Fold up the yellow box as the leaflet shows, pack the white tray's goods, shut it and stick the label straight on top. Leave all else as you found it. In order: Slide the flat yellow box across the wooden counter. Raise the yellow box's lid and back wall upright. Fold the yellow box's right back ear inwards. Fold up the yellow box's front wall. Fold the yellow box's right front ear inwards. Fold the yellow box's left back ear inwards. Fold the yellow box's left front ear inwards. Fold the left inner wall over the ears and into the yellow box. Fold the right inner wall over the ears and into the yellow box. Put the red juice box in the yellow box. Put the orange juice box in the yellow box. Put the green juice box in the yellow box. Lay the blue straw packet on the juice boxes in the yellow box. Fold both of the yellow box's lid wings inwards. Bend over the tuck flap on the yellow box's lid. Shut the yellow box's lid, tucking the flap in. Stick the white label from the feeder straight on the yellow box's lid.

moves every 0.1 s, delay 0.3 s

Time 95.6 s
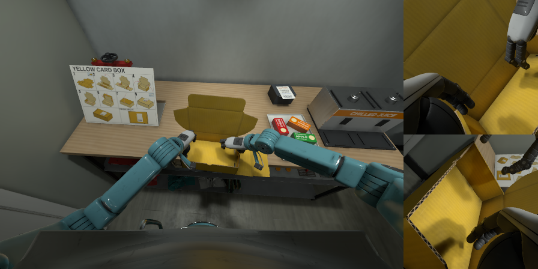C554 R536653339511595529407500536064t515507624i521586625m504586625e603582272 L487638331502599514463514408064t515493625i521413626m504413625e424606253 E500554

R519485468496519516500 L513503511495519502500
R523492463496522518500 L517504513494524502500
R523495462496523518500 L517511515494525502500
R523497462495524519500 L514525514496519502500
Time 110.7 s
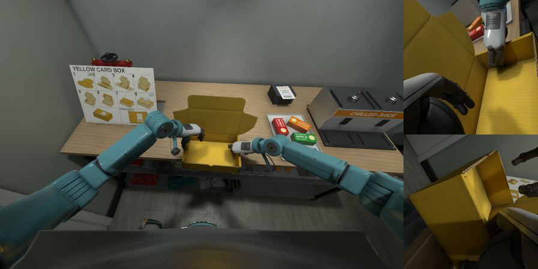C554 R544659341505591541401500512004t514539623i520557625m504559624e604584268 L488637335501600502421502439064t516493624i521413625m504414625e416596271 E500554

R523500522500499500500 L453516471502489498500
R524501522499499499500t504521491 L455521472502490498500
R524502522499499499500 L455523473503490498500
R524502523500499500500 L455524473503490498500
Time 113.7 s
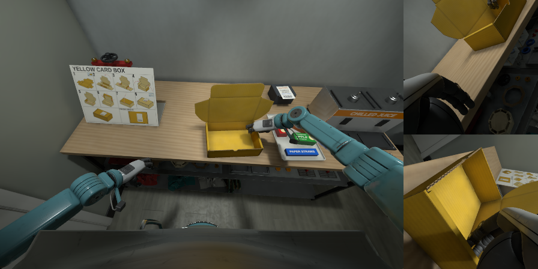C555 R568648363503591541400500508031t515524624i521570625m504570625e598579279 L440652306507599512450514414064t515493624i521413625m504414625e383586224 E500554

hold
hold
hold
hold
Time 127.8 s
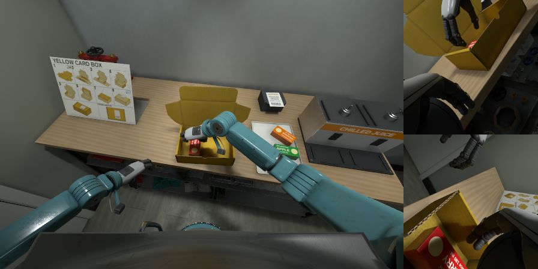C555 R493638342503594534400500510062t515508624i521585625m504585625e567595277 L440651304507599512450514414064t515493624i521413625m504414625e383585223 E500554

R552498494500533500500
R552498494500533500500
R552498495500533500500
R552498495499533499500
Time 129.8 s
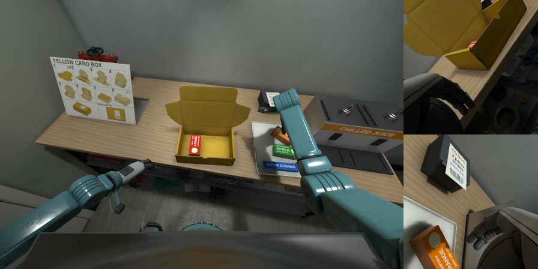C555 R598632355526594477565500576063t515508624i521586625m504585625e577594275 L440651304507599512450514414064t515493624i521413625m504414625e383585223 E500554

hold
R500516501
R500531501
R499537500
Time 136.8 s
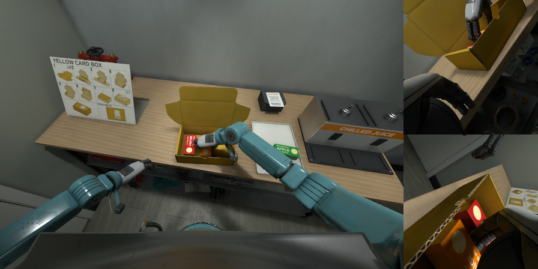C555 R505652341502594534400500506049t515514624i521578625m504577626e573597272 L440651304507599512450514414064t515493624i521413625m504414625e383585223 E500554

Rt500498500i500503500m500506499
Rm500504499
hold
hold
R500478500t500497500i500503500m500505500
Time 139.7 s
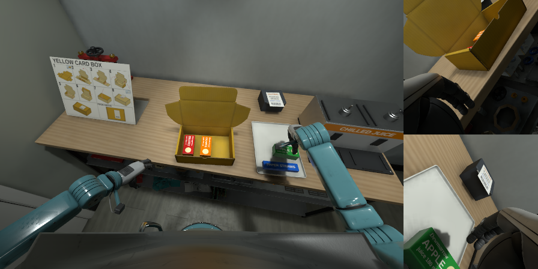C555 R598636335533594493521500598063t515508624i521585625m504586625e595601244 L440651304507599512450514414064t515493624i521413625m504414625e383585223 E500554

hold
R500515501
R500530501
R500537500
R500534499
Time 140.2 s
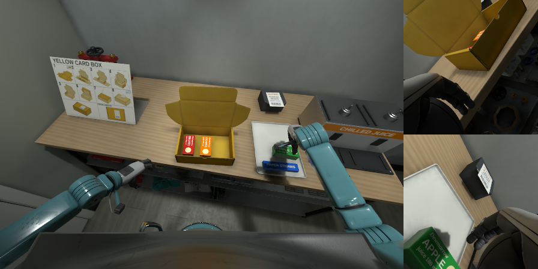C555 R598636335534594493521500598063t515508624i521585625m504586625e595601245 L440651304507599512450514414064t515493624i521413625m504414625e383585223 E500554

R499521499
hold
hold
R500500500
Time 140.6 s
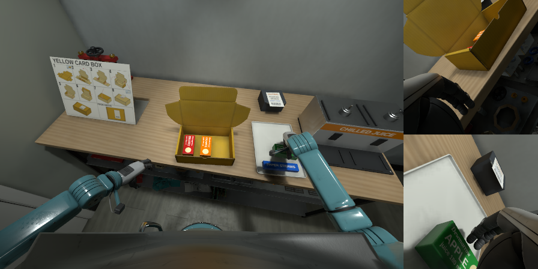C555 R598650335534594493521500598063t515508624i521585625m504586625e592603243 L440651304507599512450514414064t515493624i521413625m504414625e383585223 E500554

Rt500502500i500497500m500497500
Rt500505500i500495500m500495500
Ri500495500m500495500
Rt500504500i500495500m500495500
Rt500504500i500495500m500495500
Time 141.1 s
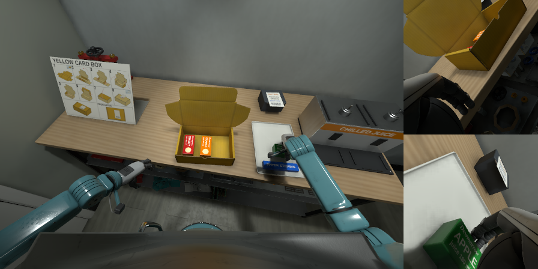C555 R597652335534594493521500598061t515508624i521584625m504584625e591603243 L440651304507599512450514414064t515493624i521413625m504414625e383585223 E500554

Rt500504500i500495500m500495500
Rt500504500i500501500m500495500
Rt500499500i501500500m500499500
Rt500504500i500497500
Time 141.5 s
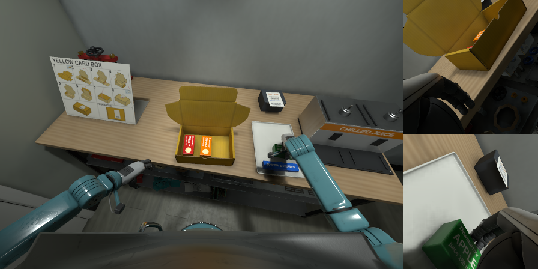C555 R597652335534594493521500598049t515514625i521578625m504578625e591603243 L440651304507599512450514414064t515493624i521413625m504414625e383585223 E500554

Rt500508499i500494499m500498499
Rt501511499i500493499m500497499
hold
Rt501511498i500492499m500495499
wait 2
R500478500
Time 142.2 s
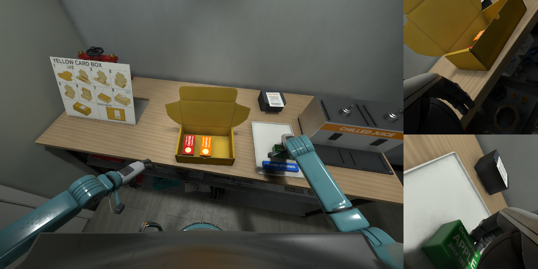C555 R597652335534594493521500598045t515516624i521576625m504576625e591603243 L440651304507599512450514414064t515493624i521413625m504414625e383585223 E500554

R499457500500499500500
R492449501500495500500
R482455500500489500500
R468470499500480500500
R456486498500472500500
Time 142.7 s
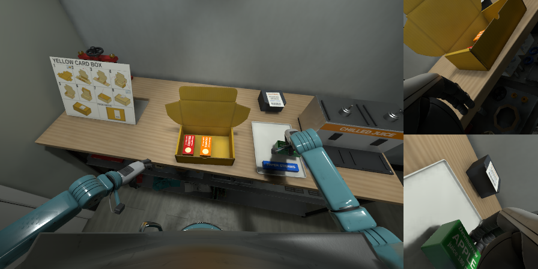C555 R597641335534594493520500598045t516516624i521575625m504576625e593602243 L440651304507599512450514414064t515493624i521413625m504414625e383585223 E500554

R450495498500468500500
R449496498500468500500
R450496499499468501500
R450497499499468501500
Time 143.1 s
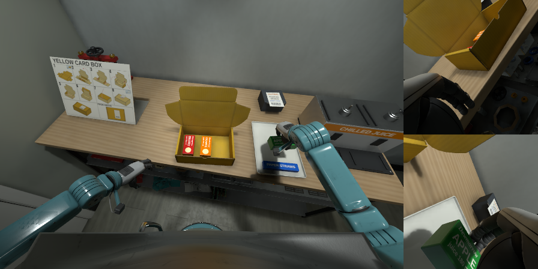C555 R582630335535594505487500599045t516516624i521575625m504576625e597600244 L440651304507599512450514414064t515493624i521413625m504414625e383585223 E500554

R450498500500468501500
R450498501500468500500
R451499504500468500500
R451501507500468501500t499511499
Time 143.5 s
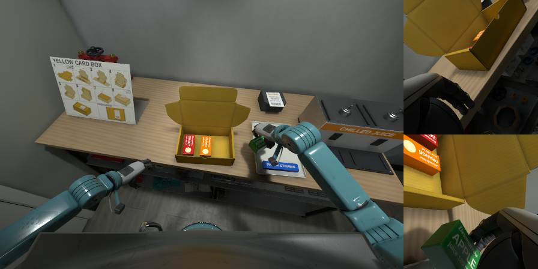C555 R560629334529594519443501583045t516516624i521575625m504576625e599598246 L440651304507599512450514414064t515493624i521413625m504414625e383585223 E500554

R451503508500468501500
R452504509500468501500
R455511509500470501500
R461521508500475501500
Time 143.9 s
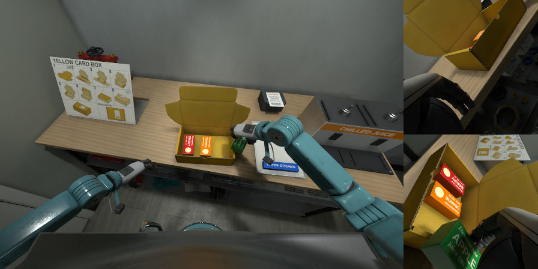C555 R539629337517594530412501548045t515516624i521575625m504576625e598596256 L440651304507599512450514414064t515493624i521413625m504414625e383585223 E500554

R476535504500484500500
R490542501
R491530500500499500500
R483511501
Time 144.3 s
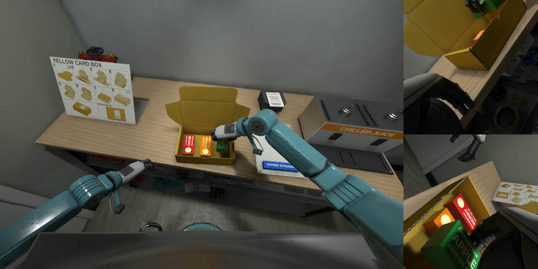C555 R521636340503594534400500510045t514516624i521575625m504576625e590593269 L440651304507599512450514414064t515493624i521413625m504414625e383585223 E500554

R479500502
R482499501
R502498499
R521497498
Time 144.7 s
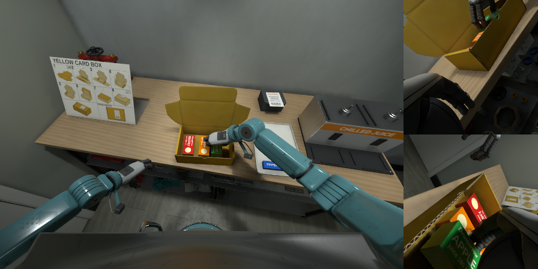C555 R515646341503594534400500507045t514515624i521575625m504575625e583596270 L440651304507599512450514414064t515493624i521413625m504414625e383585223 E500554

R520504499
R507511500t502512498i499494499
R499515500
R498514500
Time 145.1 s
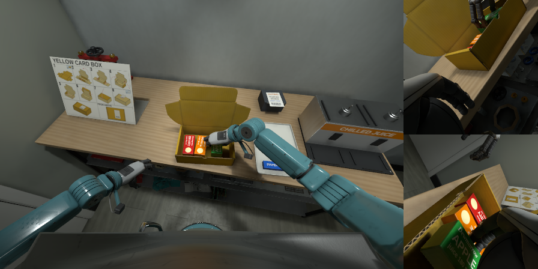C555 R518646340503594534400500507045t514515624i521575625m504575625e583596270 L440651304507599512450514414064t515493624i521413625m504414625e383585223 E500554

R500509500
Rt500511499
hold
hold
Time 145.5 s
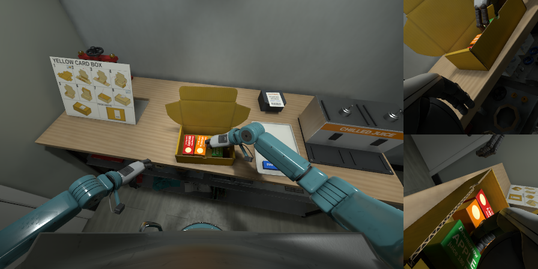C555 R518652341503594534400500507045t516516624i521575625m504575625e583596269 L440651304507599512450514414064t515493624i521413625m504414625e383585223 E500554

hold
R500500500t499508499i500495499m500497499
Rt500503500i500498500m500499500
Rt500499500i500501500m500501500
Rt500499500i500501500m500501500
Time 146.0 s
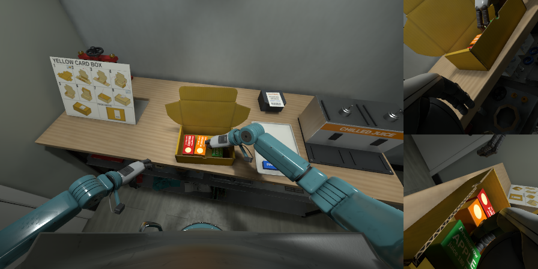C555 R518652341503594534400500507045t516516624i521575625m504575625e583596269 L440651304507599512450514414064t515493624i521413625m504414625e383585223 E500554

Rt500498500i500502500m500502500
Rt500498500i500502500m500503500
Rt500496500i500505500m500507500
Rt500497500m500507500
Rt500499500m500507500
Rm501505500
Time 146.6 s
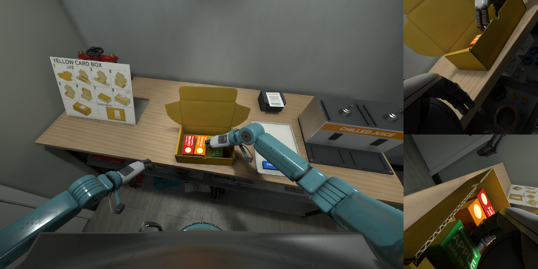C555 R518652341503594534400500507051t515512625i521578625m504578625e583597269 L440651304507599512450514414064t515493624i521413625m504414625e383585223 E500554

Ri500501500
hold
hold
R499479499t500505500i500496500m500496500
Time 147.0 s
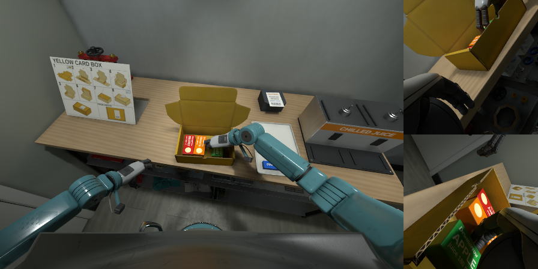C555 R518652341503594534400500507057t515511625i521582625m504584625e583596269 L440651304507599512450514414064t515493624i521413625m504414625e383585223 E500554

R501458499m500495500
R508450498500505500500
R517457495500511500500t500503500i500498500m500499500
R530474490500520500500t500511498i500492499m500497499
R541489487500528500500t500503500i500498500m500499500e521507467
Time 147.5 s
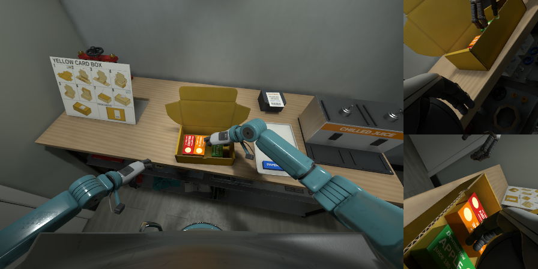C555 R518643340503594534400500507052t515514625i521580625m504582625e585595269 L440651304507599512450514414064t515493624i521413625m504414625e383585223 E500554

R546497485500532500500t500497500i500502500m500499500
R546499484500532500500
R546500485500532500500
R547500485500532500500
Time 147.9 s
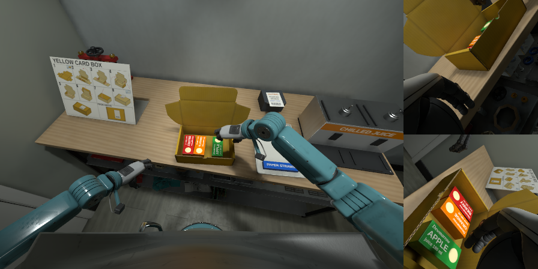C555 R530631336512594532406500534040t515521624i521574625m504579625e594595262 L440651304507599512450514414064t515493624i521413625m504414625e383585223 E500554

R547500486500533500500
R546500486499532500500
R546500486499532499500
R547500486500532499500
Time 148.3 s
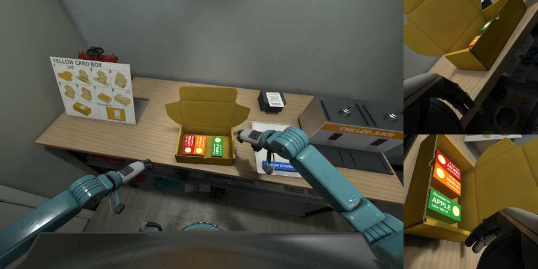C555 R550631330525594524432499573048t515516624i521578625m504579625e600597246 L440651304507599512450514414064t515493624i521413625m504414625e383585223 E500554

R547501485500532499500
R545504486500531500500
R535518489499525500500
R523531493499516499500
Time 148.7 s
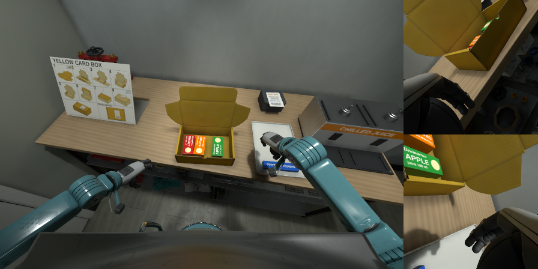C555 R571630323533594510473500596048t515515624i521578625m504579625e600599235 L440651304507599512450514414064t515493624i521413625m504414625e383585223 E500554

R511525497500508499500
R503510499
hold
hold
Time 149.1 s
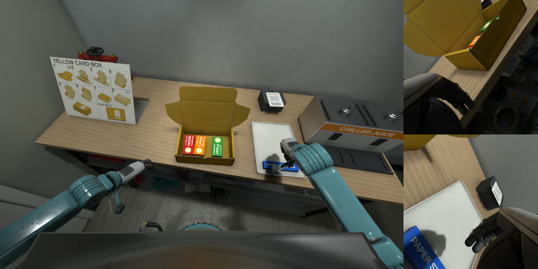C555 R586637318534594497509500600048t515515624i521578625m504579625e597601229 L440651304507599512450514414064t515493624i521413625m504414625e383585223 E500554

hold
hold
R500515500
R500530500
R499536499500499500500
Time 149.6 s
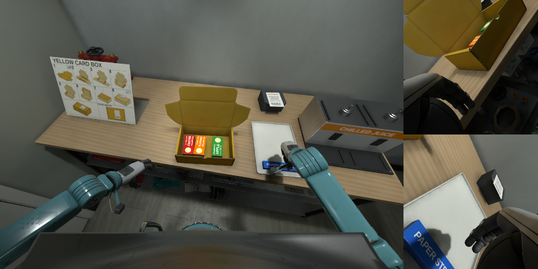C555 R587640317534594497511500599048t515515624i521578625m504579625e596602228 L440651304507599512450514414064t515493624i521413625m504414625e383585223 E500554

R499533499
R499521499
R500508500
hold
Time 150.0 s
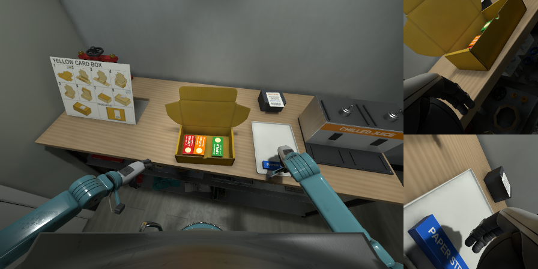C555 R587649317534594497510500599048t515515624i521578625m504579625e594603226 L440651304507599512450514414064t515493624i521413625m504414625e383585223 E500554

R500500500
Rt500503500i500498500m500498500
Rt500505500i500495500m500495500
hold
Rt500504500i500496500m500496500
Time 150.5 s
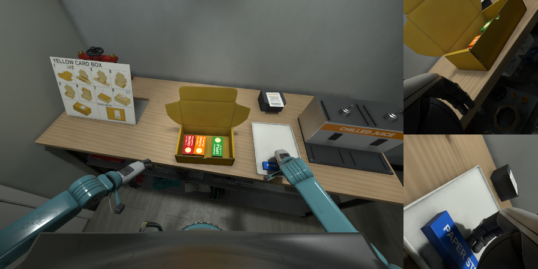C555 R587655317534594497510500600048t515516624i521578625m504579625e592603226 L440651304507599512450514414064t515493624i521413625m504414625e383585223 E500554

Rt500504500i500496500m500496500
Ri500496500m500496500
Rt500504500i500496500m500496500
Rt500504500i500496500m500496500
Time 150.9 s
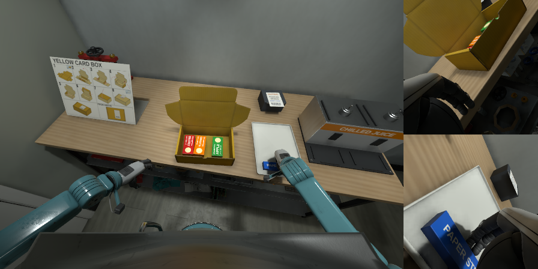C555 R587655317534594497510500600037t515521624i521573625m504573625e592603226 L440651304507599512450514414064t515493624i521413625m504414625e383585223 E500554

Rt499500500i500501500m499500500
Rt500504499i500498500m500499500
Rt500508498i500496499m500498499
Rt501511498i500494499m500497499
Rt501509498
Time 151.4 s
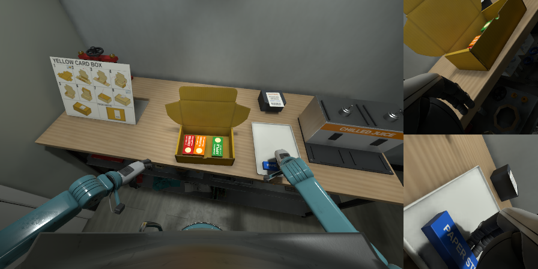C555 R587655317534594497510500600033t515522625i521570625m504570625e592603226 L440651304507599512450514414064t515493624i521413625m504414625e383585223 E500554

Rt501510498i500493499m500496499
hold
Rt500509498
Rm500496499
R500497500
R500478500
R500458501
R496449501
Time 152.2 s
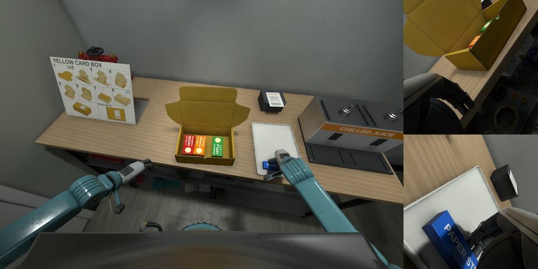C555 R587655317534594497510499600030t515524624i521569625m504570625e592603226 L440651304507599512450514414064t515493624i521413625m504414625e383585223 E500554

R490452503499498500500
R474467508499495500500
R459483512500493500500
R450493513500493500500
